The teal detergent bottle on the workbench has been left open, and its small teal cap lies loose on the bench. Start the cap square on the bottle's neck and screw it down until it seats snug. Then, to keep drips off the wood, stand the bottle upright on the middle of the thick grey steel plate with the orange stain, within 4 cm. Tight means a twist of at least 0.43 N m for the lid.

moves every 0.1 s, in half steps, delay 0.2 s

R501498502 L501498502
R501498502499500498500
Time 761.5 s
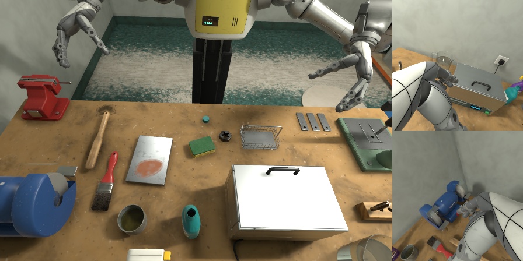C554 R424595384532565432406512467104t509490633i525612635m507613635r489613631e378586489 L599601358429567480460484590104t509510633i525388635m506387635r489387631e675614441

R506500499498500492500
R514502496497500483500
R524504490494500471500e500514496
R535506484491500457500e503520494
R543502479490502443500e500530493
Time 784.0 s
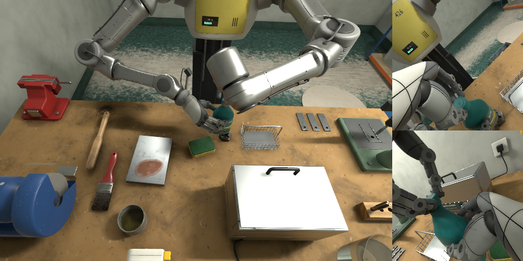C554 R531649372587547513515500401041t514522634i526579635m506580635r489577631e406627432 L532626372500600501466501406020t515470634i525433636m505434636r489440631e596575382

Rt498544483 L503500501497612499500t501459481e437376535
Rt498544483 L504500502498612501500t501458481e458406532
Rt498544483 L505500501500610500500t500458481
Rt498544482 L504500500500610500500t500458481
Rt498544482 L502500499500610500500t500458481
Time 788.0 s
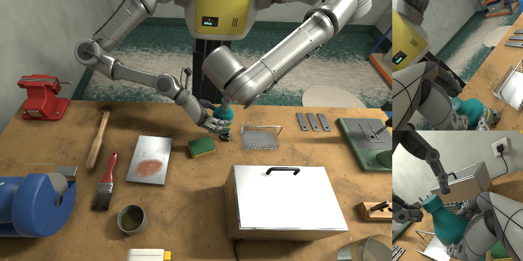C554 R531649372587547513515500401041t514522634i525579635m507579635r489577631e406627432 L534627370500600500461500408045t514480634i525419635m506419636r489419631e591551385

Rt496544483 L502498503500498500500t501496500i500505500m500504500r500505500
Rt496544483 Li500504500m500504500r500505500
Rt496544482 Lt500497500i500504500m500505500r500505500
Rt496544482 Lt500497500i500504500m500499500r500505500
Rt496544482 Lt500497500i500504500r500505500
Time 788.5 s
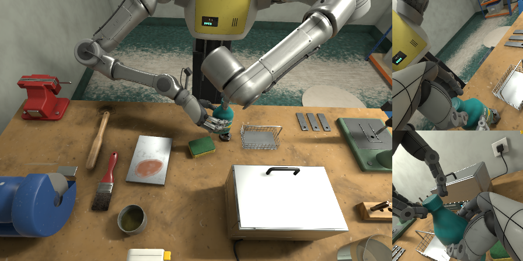C554 R531649372588547513515500401041t514522634i525579635m507580635r489577631e406627432 L534627370500600500460500408032t515474634i525426635m506425635r489426631e591552385

Rt496544482 L501498502500508500500t500497500i500505500r500505500
Rt496544483 L501498502500524500500t501497500i500505500r500505500
Rt496544483 L498498501498546501500t501497500i500505500r500505500
Rt496544482 L496498500498568501500t501497500i500505500r500505500e453484507
Rt495544482 L496498500500582500500t501497500i499500500r500506500
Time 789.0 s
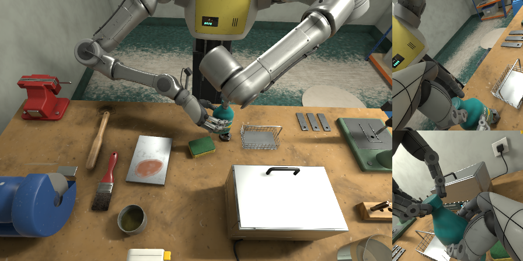C554 R531649372588547513515500401041t514522634i525579635m507579635r489577631e406627432 L534627370500600500453500412025t515469634i525433635m506424635r489434631e589551385

Rt495544482 L496498500499586498500t500493498i499505498m500503499r500497500
Rt495544482 L494498501499586498500t502477492i497515494m500508498
Rt495544483 L495498503500584500500t504463483i496525489m500512496
Rt495544483 L496498505500586500500t504462481i496526488m500515495r500497500
Rt495545482m500486496r500494499 L495498508498586501500t503465482i499529487r501499500e495464515
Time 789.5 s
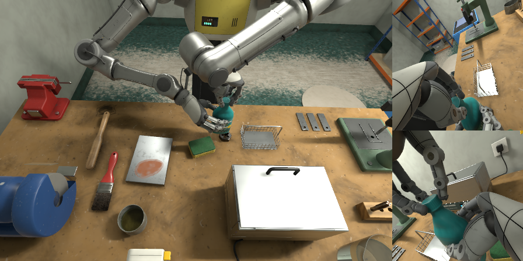C554 R531649372588547513515500401041t514522634i525579635m507579635r489577631e406627432 L532627369500600500406500465018t516464633i525435635m506424635r489438631e580545388

Rt495545482 L493498509498586501500t503468483i499531486m500516494
Rt495545482 L496496509500588500500t502471485i496523489m500520493r502503499
R504498502500496500500t495545482 L499496510500588500500t501472485r502501499
Rt495545482i499475493 L501496509499588503500t500475487i497517492m502523492r502499500
Rt495545482m500487497r501495500 L502496511499588503500t499476487i497519490r503496501
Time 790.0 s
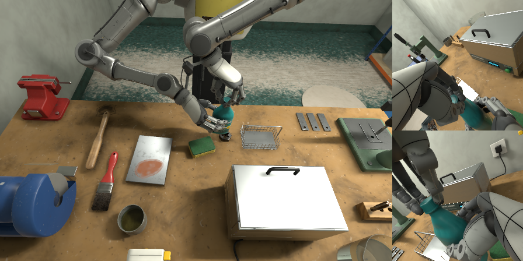C554 R531649372588547512513500401041t514522634i524579635m506579635r489576631e406628433 L530627370501600500409501542008t518455630i525441634m504420636r487438630e580536391

Rt495545482 L503494510501588502500t498481490i497513493m502525490r503498501e559476509
Rt495545482 L502494508501580502500t497484491i495509495m502528489r503498501
Rt495544482r500494499 L503496505499562503500t497483491r502495502
Rt495544482 L504496502499540503500t496484492i496513493r502492503
Rt495544482 L503496501501520502500t495486493m501529489
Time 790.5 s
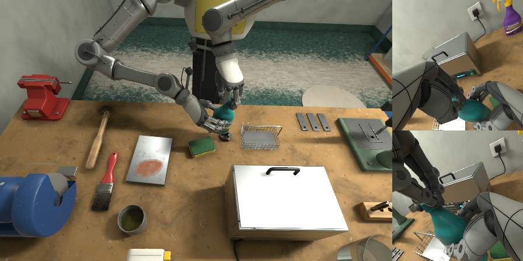C554 R531649371587547512513501401041t514522634i525580635m506579635r489576631e406627432 L530627373501600500464500593002t519449628i525445632m505417637r487443629e592530394

Rt495544482 Lt495486493i499512494m502531488r503491503
Rt495544482m500486496 Lt501480488i499515493m502531489r503493503
Rt495544482i498473492r500493498 Lt501479488i498517492m502531489r503492504
Rt494543483 Lt501489495i498509496m501516496r500496502
Rt494543483 L503496498498500501500t500499500i498501499m500501500r499500500
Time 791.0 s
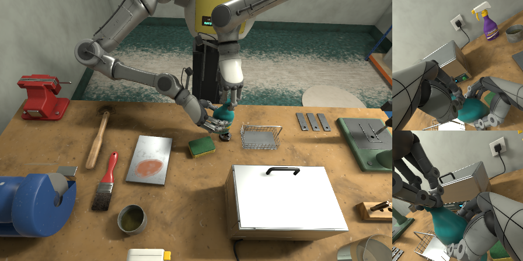C554 R531649371587547512513502401041t514523633i525580635m506580635r489577632e406626432 L530627373501600500480500598002t519447627i525444633m504415637r487444628e597529394

Rt494543483 L505496497498498501500t500501500i498500499m501500500
R501498506t494543483 L505496497501496502500m501500499r500498500
Rt494543483 L504494495501494502500t500502500i499502498m501500499r500497500
Rt494543483 Lr500496500
Rt494542483 L503490498500496500500t499507502i499497499m500496500r500493501
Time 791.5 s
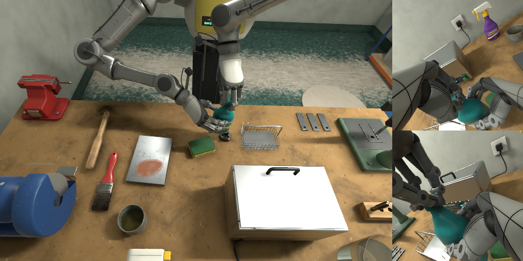C554 R531649371587547513514502401041t514523633i524581636m506580636r489577631e406626431 L530627373500600500479500598005t519448627i525440634m503413637r486445628e597529394

Rt494542483 L503480498t496521505i500487501m501493499r500481503
Rt493542483m500484495 L505462497t495527506i501481502m502492499r502471503
Rt493541484r501492498 L505444497t495525505i501476502m502492499r502466502
Rt493541484 L504442500t497519502i499476500m502492499r505473500
Rt493543483m500485495 L504458502t497515501i499486500m501491500r502488501
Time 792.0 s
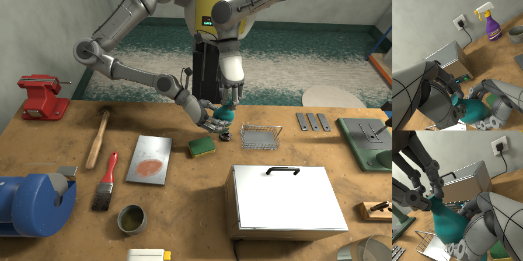C554 R531649371587547514515502401041t514524633i525581636m506581636r489578632e406625431 L530624372501600500478500597033t516467632i525429634m505406636r486429630e598528395

Rt493543483i498474492 L503476501t498511500i500494500r500497501
Rt493543483 L501490502m500497500r499502501
Rt493543483 Lm500501499
Rt493543483
Rt494543483r500493498 Lt500501500m500502500
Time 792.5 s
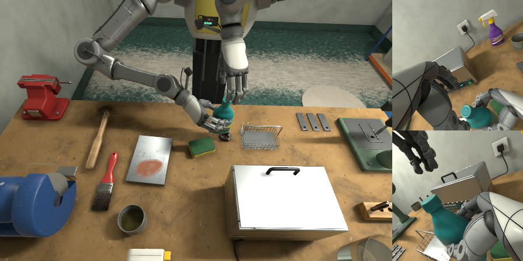C554 R531649372587547514515500401041t514522633i526579635m507580635r490578632e406626432 L530614372500600500477500597074t512491634i525406635m506395636r489405631e601523398

Rt494543483 Lm500502500
Rt494543483 L504498502m500503500
Rt494543483 Lm500503500
Rt494543483 L505498504m500503500
Rt494543483 Lm500503500
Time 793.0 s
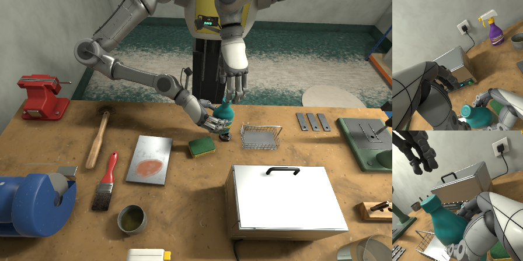C554 R531649372587547513515500401041t514522633i526579635m507580635r490578631e406626432 L530614372500600500477500597073t512492634i525406635m506399635r489406631e601523398

Rt494543483 L504498502m500503500
Rt494543483 Lm500503500
R500496500t494543483 L504498502498498501500m500503500
R489496497500502500500t494543483 L509496504498496504500
R474496492499504498500t494543483 L520492507494492506500m500502500
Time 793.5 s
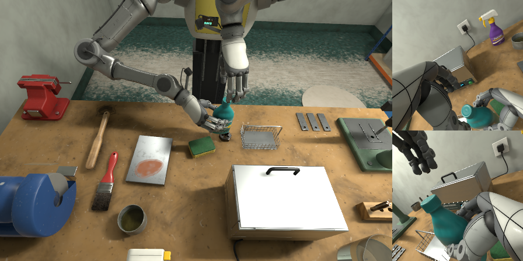C554 R531649372587547513515500401041t514522633i526579635m507580635r490578631e406626432 L531614372500600500476500597071t512492634i525406635m506404635r489406631e601523398

R449496481499506498500t494543483 L538486510488486512500
R425496472498508497500t494543483 L552482513484480516500e543482521
R414494467500508496500t494543483 L560480516482478517500
R409496463500510496500t494543483 L564478514481476518500
R406496462499510498500t494543483 L564478514481474518500
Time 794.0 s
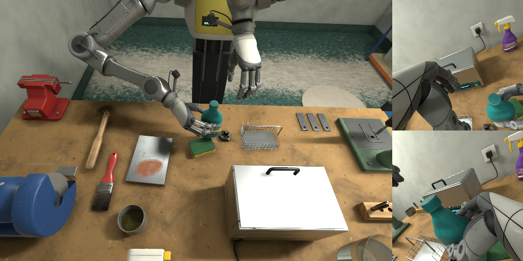C554 R518648366589545509510499401041t514522633i526579635m507580635r490578631e400623437 L539611373490599490464506593070t512492634i525406635m506406635r489406631e608520401

R406498462500512500500t494543483 L564480514481474518500
R408498461500512500500t494543484 L564480514481476518500
R408498461500510500500t494543484 L564478514481476518500
R409496463500510500500t494543483 L561480513481476516500
R407496464500512500500t494544483 L554482512483476515500e530496519
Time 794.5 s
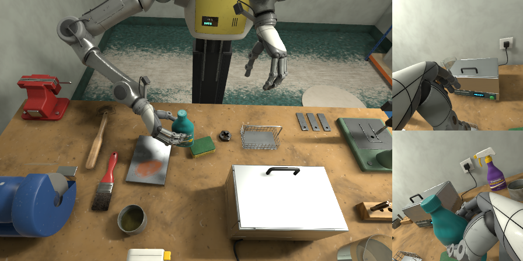C554 R489648354590543500500499400041t514522633i526579635m507580635r490578631e390611447 L557605375476591466440514579070t512492634i525406635m506406635r489406631e625518409

R406498462498512501500t495544483m499486496 L541486511488482512500e520498514
R410500465498510501500t495544483 L526492508492490507500e516500507
R429518470500508500500t495544483 L514496504497494502500
R451536480500506500500t495544483
R476536491t495544483 L503498501500500500500
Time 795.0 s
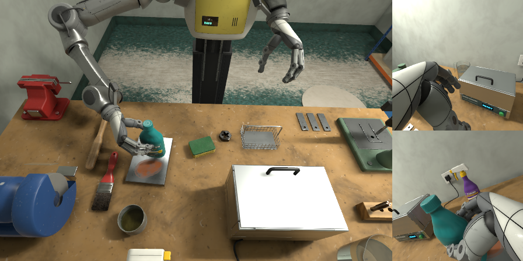C554 R466649345590543492491499400041t514522633i526579635m507580635r490578631e387604450 L565602377473585454429515569070t512492634i525406635m506406635r489406631e631517413

R496530500t495544483
R505518504t495544483 L503498505
R502510503t495544483
Rt495544483
Rt495543483
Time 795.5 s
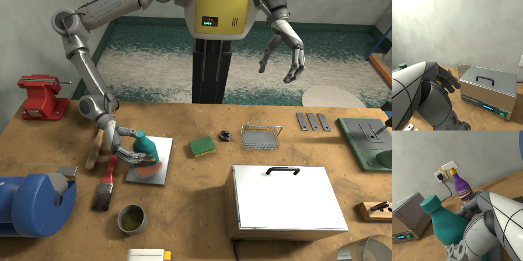C554 R462657342590543490490499401041t514522633i526579635m507580635r490578631e388608449 L566602376474585454429515569070t512492634i525406635m506406635r489406631e631517413

Rt495543483
Rt495543484
R504500502t496534489i498481495m499489497r499495499
R502498503503502501500t498512498i499493499m500496499r500498500
Rt500499500i500501500m500501500r500501500
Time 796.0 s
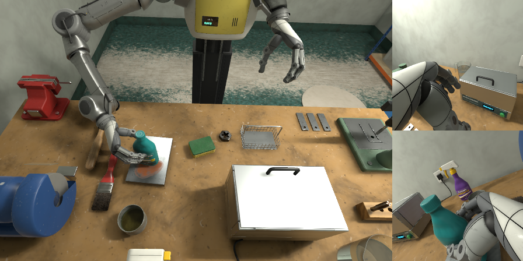C554 R462658342590543490489499401041t514522633i526579635m507580635r490578631e388608449 L566602376474585454429515569070t512492634i525406635m506406635r489406631e631517413

hold
R502498503497498499500r500501500
Rt500501500i500500499m500501500r500501500
R501496502t500499500i500502500m500502500r500503500
R495494503t499494500i500506500m500506500r500507500
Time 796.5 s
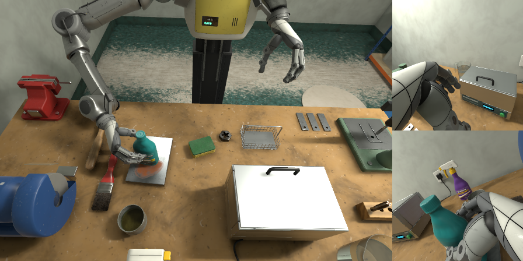C554 R462658342590543490489499401047t513519633i526582635m507582636r490580632e388608449 L566602377474585454429515569070t512492634i525406635m506406635r489406631e631517413

R486488504t499491500i499510500m499509500r499509500
R469482507t499491500i499510500m499510500r499510500e492482507
R454474509t499492500i499510500m500510500r499510500
R445468509t499492500i500509500m500510500r500510500
R440460508t498491500i500510500m500510500r500510500
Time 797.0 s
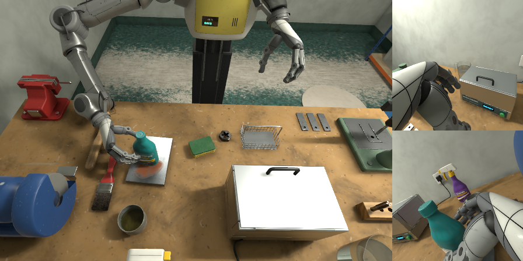C554 R455654343590543490489499401070t512508634i525595635m506595636r489593632e386604451 L566602377474585454429515569070t512492634i525406635m506406635r489406631e631517413

R435450508t498490500i500510500m500510500r500510500
R433440509t498490500i500510500m500510500r500510500
R434438511t499491499i499505500m500508499r500510499
R443444510i500503499
R457458506m500502500
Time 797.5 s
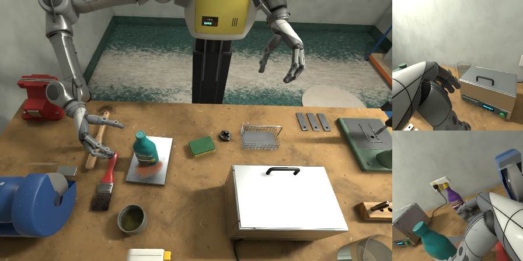C554 R437641345590543490489499401102t509493633i525611635m507611636r489610632e382588456 L566602377474585454429515569070t512492634i525406635m506406635r489406631e631517413

R475474505r500501500
R490486503i500501500
hold
hold
hold
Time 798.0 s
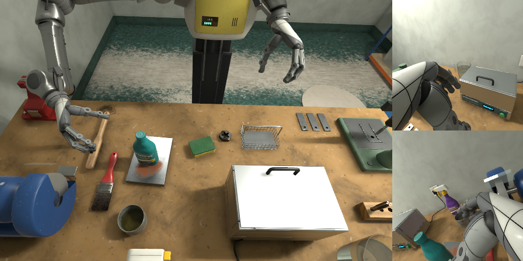C554 R430635346590543490489499401104t509490633i525613635m507613635r489614631e382583457 L566602376474585454429515569070t512492634i525406635m506406635r489406631e631517413

hold
hold
hold
hold
hold
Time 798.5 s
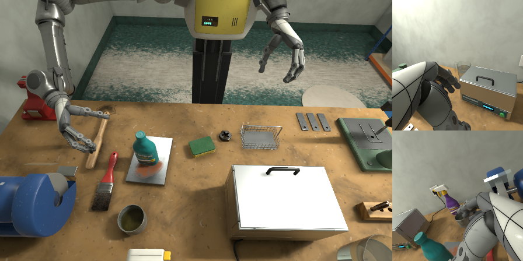C554 R430635346590543490489499401104t509490633i525613635m507613636r489613631e382583457 L566602377474585454429515569070t512492634i525406635m506406635r489406631e631517413

hold
hold
hold
hold
hold
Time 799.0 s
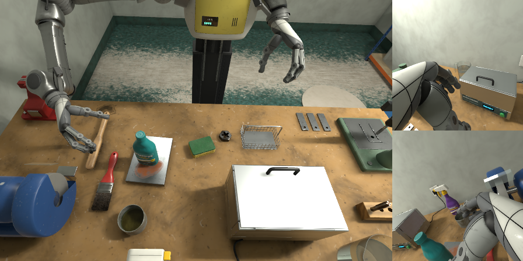C554 R430635346590543490489499401104t509490633i525613635m507613636r489613631e382583457 L566602377474585454429515569070t512492634i525406635m506406635r489406631e631517413

done
